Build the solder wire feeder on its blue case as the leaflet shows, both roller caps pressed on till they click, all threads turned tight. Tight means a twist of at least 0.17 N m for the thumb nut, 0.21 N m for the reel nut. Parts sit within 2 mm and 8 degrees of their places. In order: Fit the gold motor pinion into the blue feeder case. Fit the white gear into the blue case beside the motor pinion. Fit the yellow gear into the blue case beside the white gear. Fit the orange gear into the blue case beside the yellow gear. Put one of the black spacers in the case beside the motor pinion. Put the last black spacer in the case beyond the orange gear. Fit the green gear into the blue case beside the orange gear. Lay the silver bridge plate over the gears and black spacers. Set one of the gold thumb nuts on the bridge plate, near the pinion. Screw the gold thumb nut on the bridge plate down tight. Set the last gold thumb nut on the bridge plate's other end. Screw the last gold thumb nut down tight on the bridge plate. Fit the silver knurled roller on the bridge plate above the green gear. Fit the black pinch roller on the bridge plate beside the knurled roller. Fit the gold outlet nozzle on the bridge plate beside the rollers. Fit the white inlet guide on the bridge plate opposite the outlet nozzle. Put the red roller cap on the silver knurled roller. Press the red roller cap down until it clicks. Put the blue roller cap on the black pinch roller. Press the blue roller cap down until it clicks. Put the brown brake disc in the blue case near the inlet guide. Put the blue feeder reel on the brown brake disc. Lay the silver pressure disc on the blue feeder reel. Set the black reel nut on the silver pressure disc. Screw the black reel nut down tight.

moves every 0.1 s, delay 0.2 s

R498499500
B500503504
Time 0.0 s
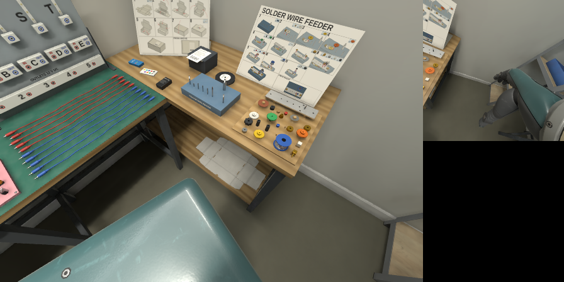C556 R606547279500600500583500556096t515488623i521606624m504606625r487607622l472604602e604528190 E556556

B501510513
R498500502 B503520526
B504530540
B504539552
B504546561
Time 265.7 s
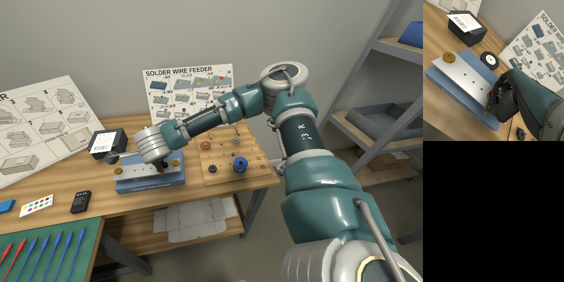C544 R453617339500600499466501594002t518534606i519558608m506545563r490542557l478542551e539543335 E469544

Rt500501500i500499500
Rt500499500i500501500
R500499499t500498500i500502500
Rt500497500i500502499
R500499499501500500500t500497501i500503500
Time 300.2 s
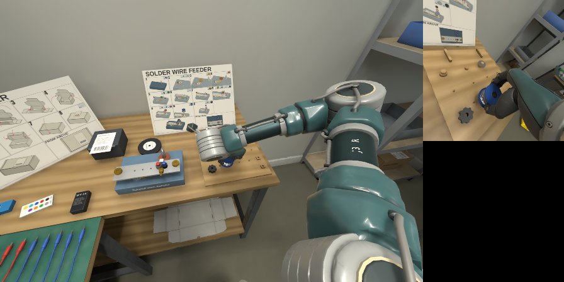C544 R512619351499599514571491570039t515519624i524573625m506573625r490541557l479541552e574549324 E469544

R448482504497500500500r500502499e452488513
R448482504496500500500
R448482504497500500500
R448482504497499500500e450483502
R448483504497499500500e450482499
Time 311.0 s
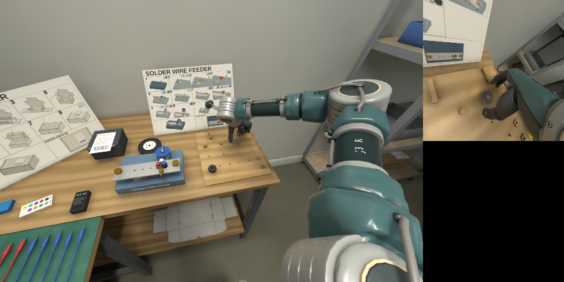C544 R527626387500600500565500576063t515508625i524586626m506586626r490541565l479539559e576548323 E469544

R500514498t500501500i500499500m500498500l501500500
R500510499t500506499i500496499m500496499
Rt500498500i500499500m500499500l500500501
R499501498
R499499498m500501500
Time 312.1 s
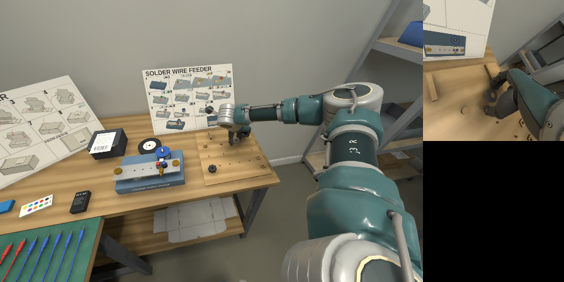C544 R527632387500600500565500576047t515515625i524578626m506578625r490541566l479539560e575550324 E469544

Rt500504500i500494500m500495500
Rt500504500i500494500m500495500
Rt500505500i500494500m500495500
Rt500505500i500494500m500495500
Rt500502500i500499500m500501500
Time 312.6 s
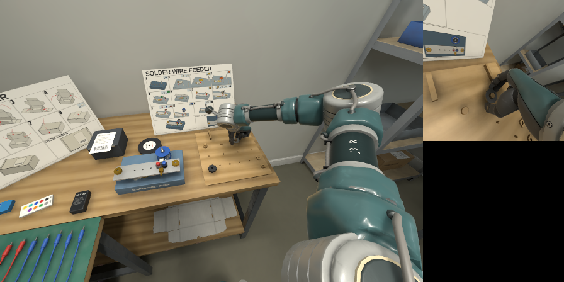C544 R527632387500600500565500576033t515521625i524569626m506570625r490541566l479539560e575550324 E469544

Rt500506499i499497499m500498499l500500499
Rt501512497i499494498m500494498r500500497l501500497
Rt501516495i499491497m500491497
Rt501515496r500500497l501501497
Rt501516496i499491498m500491497r500500497l501500497
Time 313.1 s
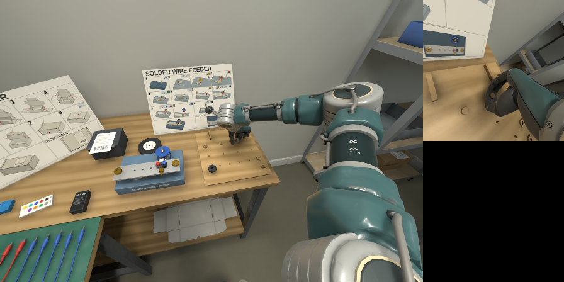C544 R527632387500600500565500576029t515524624i524568626m506569625r490541564l479539558e575550324 E469544

R500495499l500500498
R499490499r500500497l500500498
R499487498
R497485497r500501497l500501498
R486484493
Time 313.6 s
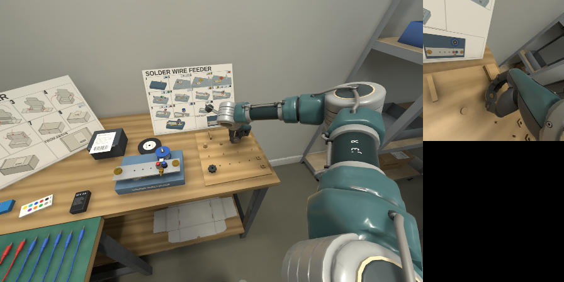C544 R527629387500600500565500576028t515524624i524567625m507568625r490540560l479540554e575549324 E469544

R473483488
R461484484t503516497r499501498l500501498
R454486481
R451488480500499500500e468491513
R451488479e463491513
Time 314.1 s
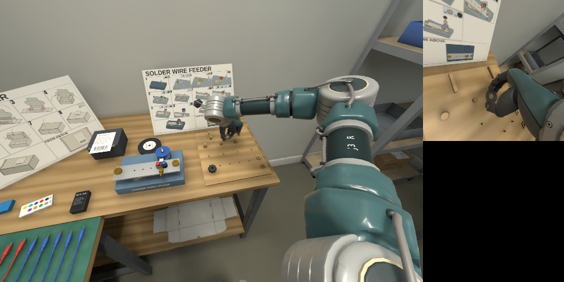C544 R514621382500600500565500576029t515524624i524567625m507568625r490542557l478541552e571547326 E469544

R451487479e464492511
R452487479e460494510
R452487480e460495508
R451487480t501517496m499493498r500501500e458495506
R452488479e456496504
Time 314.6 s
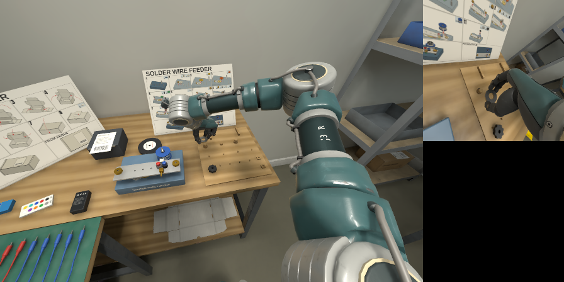C544 R489615372500600500564500577029t516524625i524567625m507568625r490542556l478541551e552543333 E469544

R452487479e457497502
R453488480e458496499
R456489481
R463493484
R471498487
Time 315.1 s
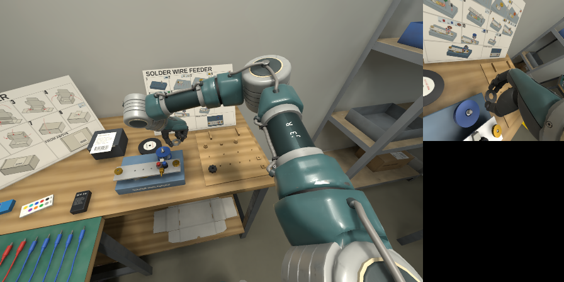C544 R463609362500600500564500577028t516524625i524567625m506568625r490543556l478541551e529540335 E469544

R481504491
R490506495
R496504497
hold
hold
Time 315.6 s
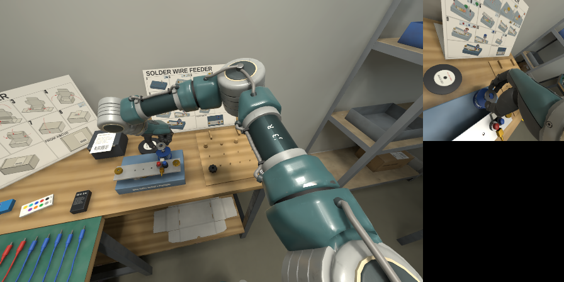C544 R452609357500600500564500577028t516524625i524567625m506568625r490543556l478541551e516541333 E469544

R500499499
Rt500517496
hold
R501499499
hold
hold
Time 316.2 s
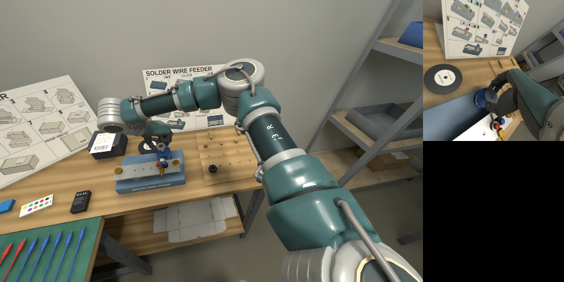C544 R452609357500600500564500577028t515524625i524567625m506568625r490543556l478541551e516541333 E469544

hold
R500501499
R500503500
R500505500
R500505499
R500504498
R500503498
